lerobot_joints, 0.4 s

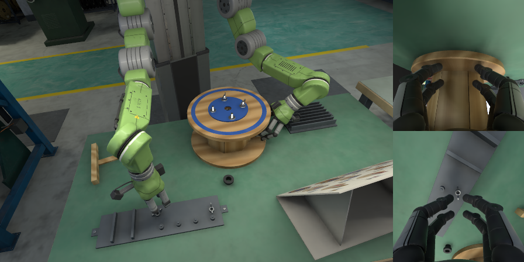R joints 19 -2 60 32 145 110 -66, 516 -345 75, -1 1 -100, -98 -20 1, 16, tips 19 -16 146, 18 16 147, -18 16 146, -18 -16 147. L joints 12 -6 29 63 161 142 -84, 386 116 44, -27 -64 -72, 92 -38 -1, 60, tips 18 38 146, 18 -38 146, -18 -38 147, -18 38 147. Torso joints 806. Base. Camera 887 -326 660, -68 25 -68, 42 90 -9
{"right_j1.pos": 18.9, "right_j2.pos": -1.7, "right_j3.pos": 59.6, "right_j4.pos": 31.7, "right_j5.pos": 145.0, "right_j6.pos": 109.7, "right_j7.pos": -66.0, "right_grip.pos": 13, "right_thumb_x.pos": 18.6, "right_thumb_y.pos": -16.0, "right_thumb_z.pos": 146.4, "right_index_x.pos": 18.4, "right_index_y.pos": 16.0, "right_index_z.pos": 146.8, "right_middle_x.pos": -18.4, "right_middle_y.pos": 16.2, "right_middle_z.pos": 146.4, "right_ring_x.pos": -18.4, "right_ring_y.pos": -16.4, "right_ring_z.pos": 146.7, "left_j1.pos": 11.8, "left_j2.pos": -6.2, "left_j3.pos": 29.1, "left_j4.pos": 62.9, "left_j5.pos": 161.5, "left_j6.pos": 142.2, "left_j7.pos": -84.4, "left_grip.pos": 48, "left_thumb_x.pos": 18.2, "left_thumb_y.pos": 37.7, "left_thumb_z.pos": 146.2, "left_index_x.pos": 18.4, "left_index_y.pos": -38.5, "left_index_z.pos": 146.5, "left_middle_x.pos": -18.4, "left_middle_y.pos": -37.7, "left_middle_z.pos": 146.5, "left_ring_x.pos": -18.4, "left_ring_y.pos": 37.6, "left_ring_z.pos": 146.5, "t1.pos": 806.4, "forward.pos": 0.0, "left.pos": 0.0, "turn_left.pos": 0.0}

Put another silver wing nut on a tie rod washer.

{"right_j1.pos": 19.0, "right_j2.pos": -0.7, "right_j3.pos": 56.5, "right_j4.pos": 31.9, "right_j5.pos": 146.7, "right_j6.pos": 105.8, "right_j7.pos": -65.2, "right_grip.pos": 13, "right_thumb_x.pos": 18.6, "right_thumb_y.pos": -16.0, "right_thumb_z.pos": 146.4, "right_index_x.pos": 18.4, "right_index_y.pos": 16.8, "right_index_z.pos": 146.9, "right_middle_x.pos": -18.4, "right_middle_y.pos": 17.0, "right_middle_z.pos": 146.5, "right_ring_x.pos": -18.4, "right_ring_y.pos": -17.0, "right_ring_z.pos": 146.8, "left_j1.pos": 11.8, "left_j2.pos": -5.9, "left_j3.pos": 28.3, "left_j4.pos": 62.4, "left_j5.pos": 162.3, "left_j6.pos": 141.1, "left_j7.pos": -84.3, "left_grip.pos": 50, "left_thumb_x.pos": 18.5, "left_thumb_y.pos": 40.5, "left_thumb_z.pos": 146.6, "left_index_x.pos": 18.4, "left_index_y.pos": -37.5, "left_index_z.pos": 146.5, "left_middle_x.pos": -18.4, "left_middle_y.pos": -37.7, "left_middle_z.pos": 146.6, "left_ring_x.pos": -18.4, "left_ring_y.pos": 37.6, "left_ring_z.pos": 146.6, "t1.pos": 805.9, "forward.pos": 0.1, "left.pos": 0.0, "turn_left.pos": 0.0}
